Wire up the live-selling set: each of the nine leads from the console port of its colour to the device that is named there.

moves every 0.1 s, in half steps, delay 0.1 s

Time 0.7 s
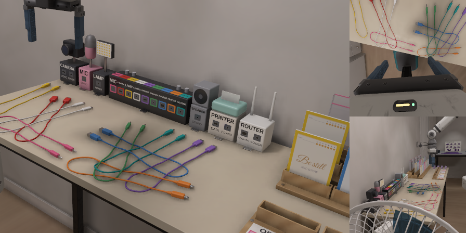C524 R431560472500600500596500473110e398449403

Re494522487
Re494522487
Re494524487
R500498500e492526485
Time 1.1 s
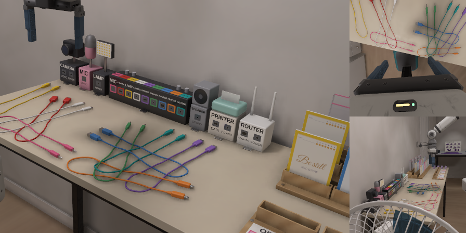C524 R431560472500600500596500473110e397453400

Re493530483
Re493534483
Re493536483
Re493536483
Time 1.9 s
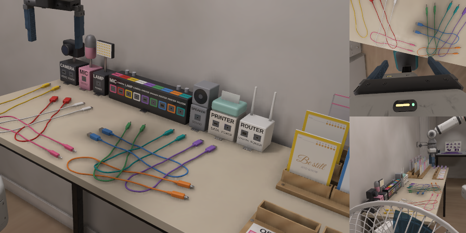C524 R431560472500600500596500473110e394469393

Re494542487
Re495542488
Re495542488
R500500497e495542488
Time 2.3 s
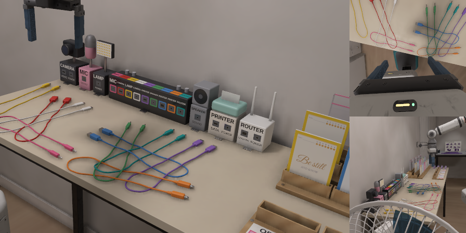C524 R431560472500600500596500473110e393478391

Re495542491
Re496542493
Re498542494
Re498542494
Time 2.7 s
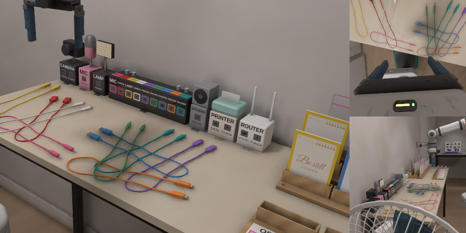C524 R431560472500600500596500473110e392487389

Re498542494
Re499542496
Re497542497
R499500499e499542499
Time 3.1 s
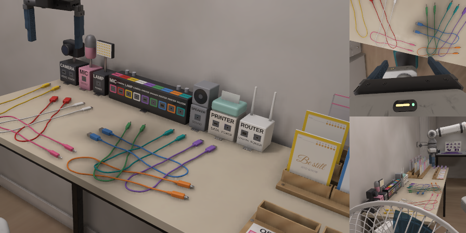C524 R431560472500600500596500473110e391496388

Re499542499
Re500542500
Re501542501
Re501542501
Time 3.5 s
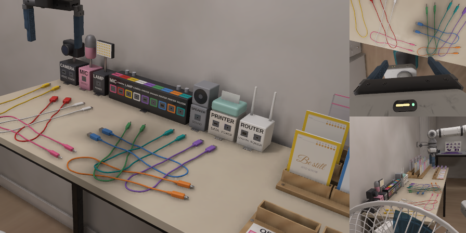C524 R431560472500600500596500473110e391505388

Re503536503
Re503530503
Re501524501
R500502500e501522501
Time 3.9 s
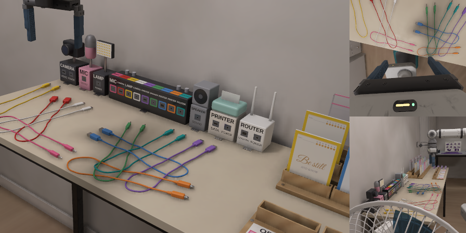C524 R431560472500600500596500473110e391512389

Re501520501
hold
Re501512501
R500502500
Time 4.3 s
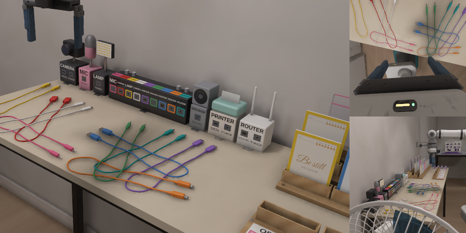C524 R431560472500600500596500473110e392515389

hold
hold
hold
R491514526501502499460
R484530554504502499460
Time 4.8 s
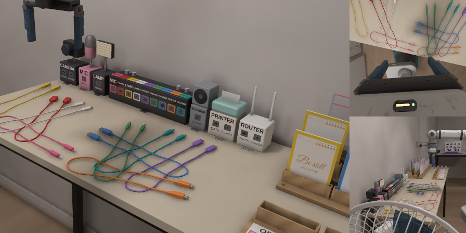C524 R431561472500600500596500473110e392515390

R477544582509502498460
R473550596511504498460
R470554604513506497460
R468558609514506495460
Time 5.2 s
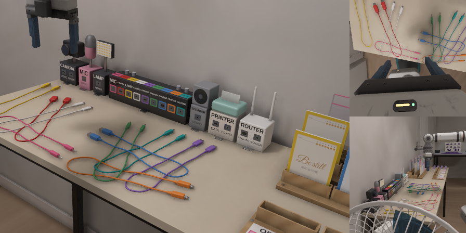C524 R426570490502600506596500470085e395516400

R468558609519506494460
R468558609520506493460
R470558607519506494462
R468556609519506494500
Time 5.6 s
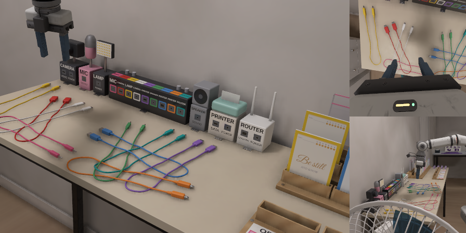C524 R420581510506599516594499467053e396518410

R469556610520506493500
R469556610520506493500
R469556610520506493500
R468556609519506494500
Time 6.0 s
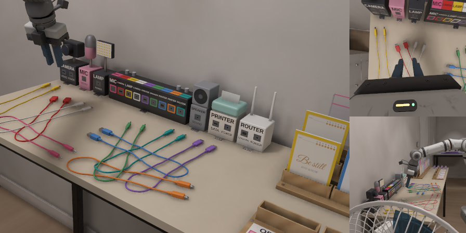C524 R412594535513595529592500462024e395524429

R468556606516506494500
R471554603516506494500
R473552593513504494500
R477548579510502496500
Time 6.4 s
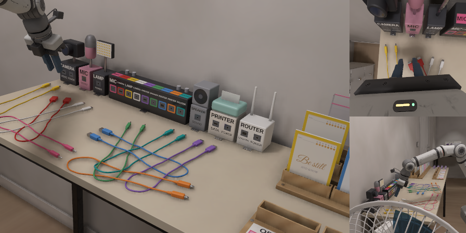C524 R406605555518591538591500458024e393530442

R482542564507502499500
R489536547504502499500
R493520525
R497506508
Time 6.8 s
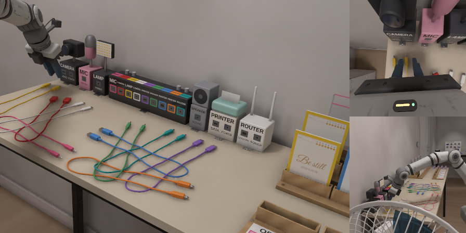C524 R402615569520589542590500456024e391540455

R500498500
hold
R500502500500500500497
R499516496
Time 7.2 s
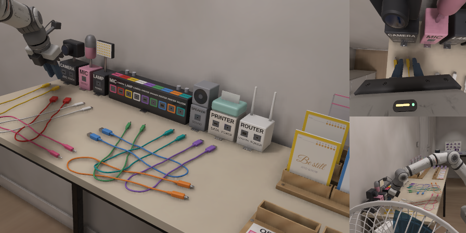C524 R402615570520589542590500456024e391540455

R498532494499498501500
R496538496
R497530497
R497518497
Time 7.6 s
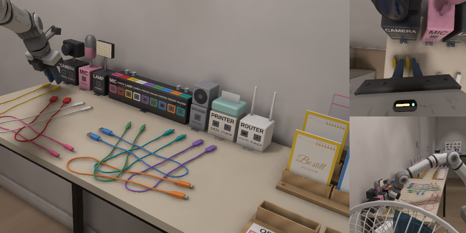C524 R401621569519589541590500457021e391541456

hold
R500500500
hold
R500500500
R500504500
R500508500
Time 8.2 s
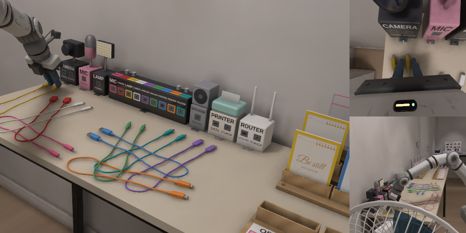C524 R401623569519589541590500457021e391541456

R500512500
R500512500
R500512500
R500510500
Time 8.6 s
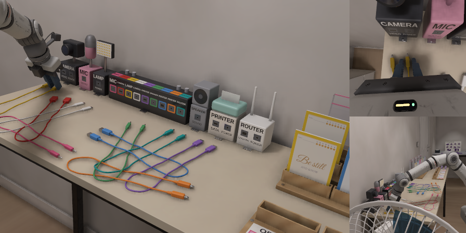C524 R401625569519589541590500457021e391542457

R500510500
hold
R500500500
hold
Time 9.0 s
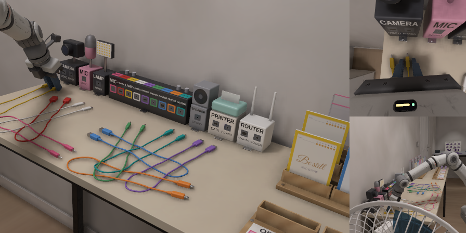C524 R401626569520589542590500457021e391542457

hold
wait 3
R500500500500500500478
hold
hold
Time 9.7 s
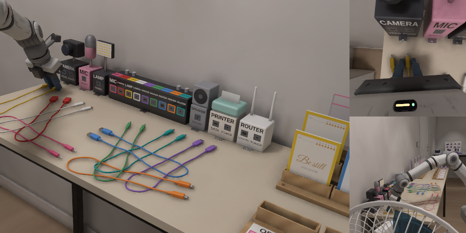C524 R401626569519589541590500457020e391542457

hold
hold
hold
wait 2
R500494500
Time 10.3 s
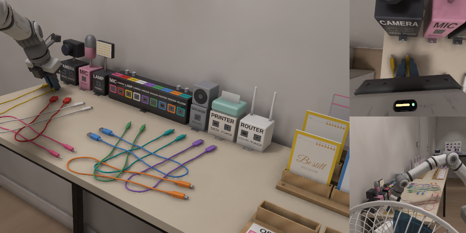C524 R401626569519589541590500457010e391542457

R500482500
R500464500
R500446500
R499452499
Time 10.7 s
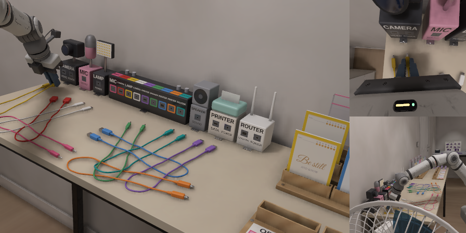C524 R401619569519589541590500457010e391541456

R499474499
hold
hold
hold
R516464485
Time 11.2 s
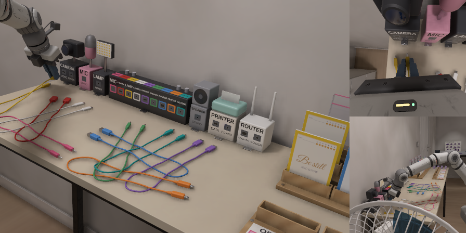C524 R401616569519589541590500457010e391540455

R534428472500504500500
R551406455500506500500
R561412448499506499500
R576428435500508500500
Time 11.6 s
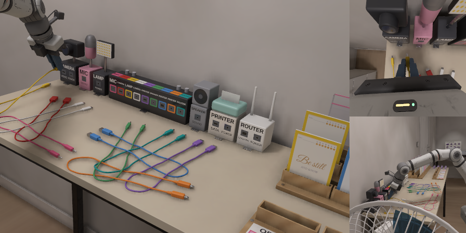C524 R407604564520589541589500455010e393535448

R587448426500510500500
R598472418499510499500
R603486414500510497500
R597500419500508497500
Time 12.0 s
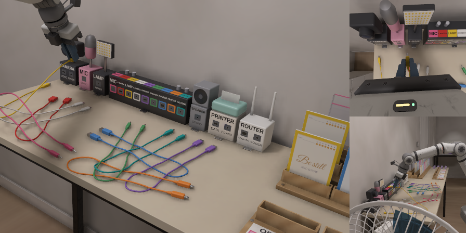C524 R428592547523589540586501449010e400525431

R597506419500508500500
R597522425500508500500
R591544440499508499500
R568572471
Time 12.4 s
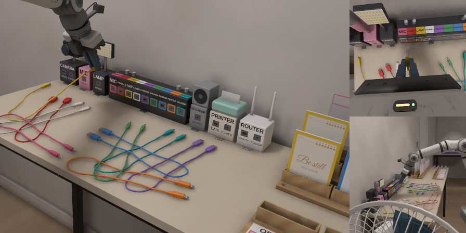C524 R448595530526588539583500445010e404522422

R544590501500502500500
R529586520
R523568525
R518544529
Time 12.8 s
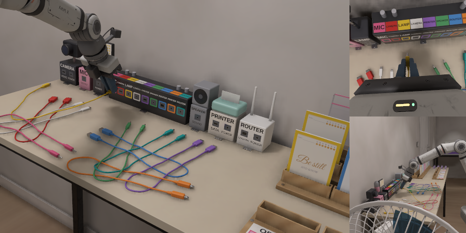C524 R457612531526588539582500443010e409526430

R517526528
R512510516
hold
hold
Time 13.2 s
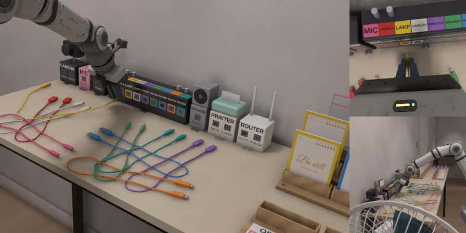C524 R460617535526588539582500443010e411528434

R500498500
hold
R501500504
R505500509
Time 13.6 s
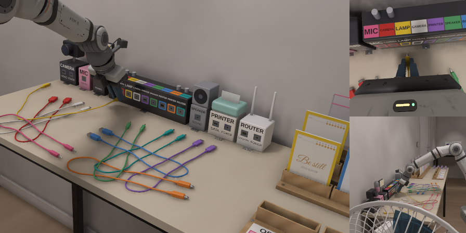C524 R460617535526588539582500443010e411528434

R506500510
R505500509
R504500510
R505500512
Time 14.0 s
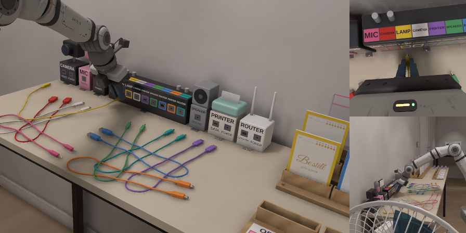C524 R462617538526588539582500443010e412530436

R506500510
R506500510
R505500509
R505500509
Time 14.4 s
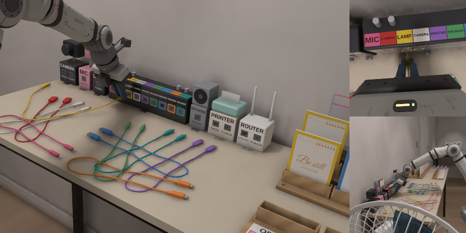C524 R463617540526588539582500443010e413531438

R505498509
R506498510
R506500510
R508500512
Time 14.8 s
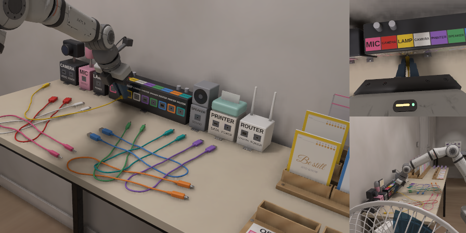C524 R464617542526588538582500443010e414532440

R508502512
R509502513
R510502515
R512502516
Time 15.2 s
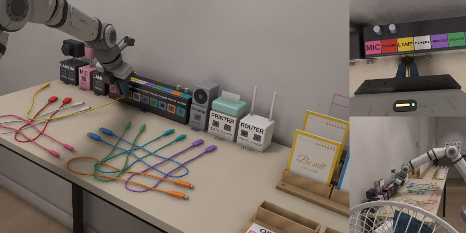C524 R465617543526589538582500443010e415533441

R514502519
hold
R514502522
R513502518
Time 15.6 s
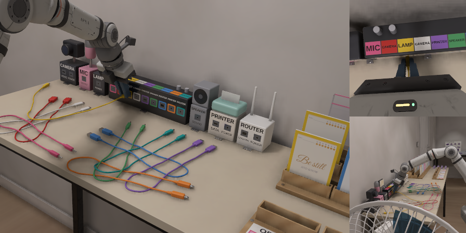C524 R465617543525590536583500444010e415534442

R510502515
R506502510
R504502507
R501502501
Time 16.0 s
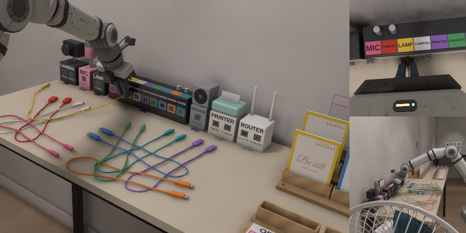C524 R465617543526589537583500444010e415533441

hold
hold
hold
R500500500500500500500
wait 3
R500500500500500500510
R500500500500500500508
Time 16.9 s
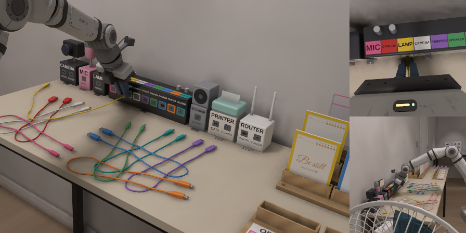C524 R465617543526589538582500443010e414533441

hold
hold
R499498499
R492478491
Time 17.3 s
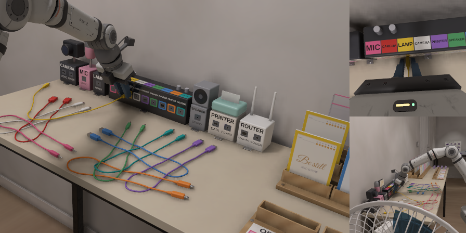C524 R465617543526589538582500443018e414533441

R481456485501500499516
R453446483501498499500
R423452488500494500500
R400474498500480500500
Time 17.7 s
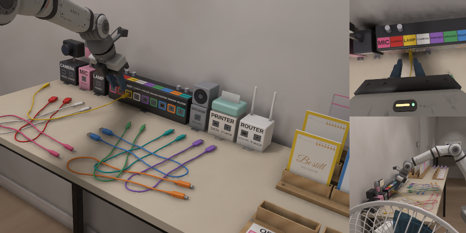C524 R455608540526588539584500445034e409528434

R389496505500466500500
R389512510499458501500
R392516513499454501500
R404524510500460500500
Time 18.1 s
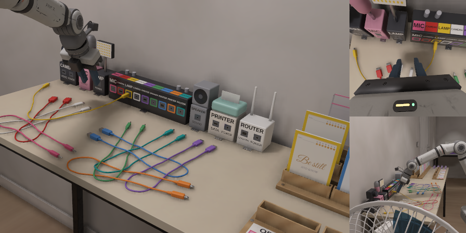C524 R432608542514588545596500471034e402525431

R420530509500468500500
R439536506500478500500
R457538506500488503500
R477526501
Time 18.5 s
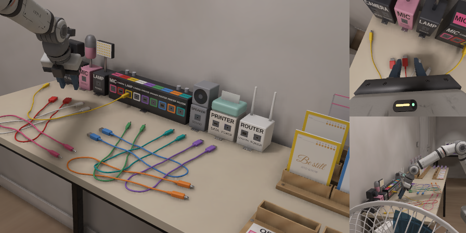C524 R418616543506588546599500487034e400526432

R492508499500498500500
R499500499
hold
hold
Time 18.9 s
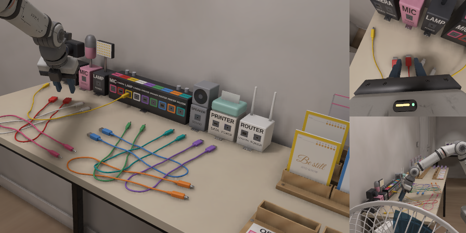C524 R417617543506588547599500488034e399526433

hold
R501520501500506500496
R501540501500510500500
R501544501
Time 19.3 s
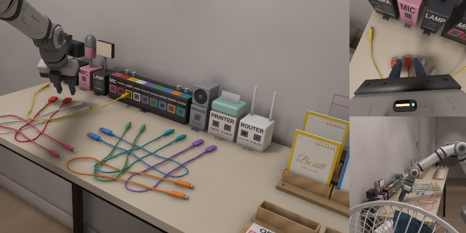C524 R418620543507588546599500485031e399526434

R500532500
R501518499
hold
hold
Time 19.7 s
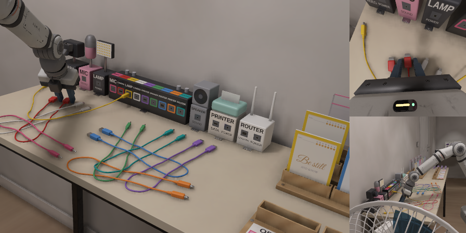C524 R418626543508588546599500484030e400528437

R500500500500502500470
hold
R500500500500500500500
hold
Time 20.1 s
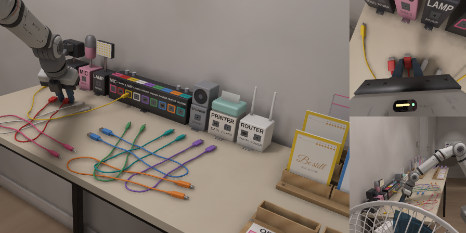C524 R418626543508588546599500483019e400528437

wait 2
R500498500
R500488500
R500474500
R500454500
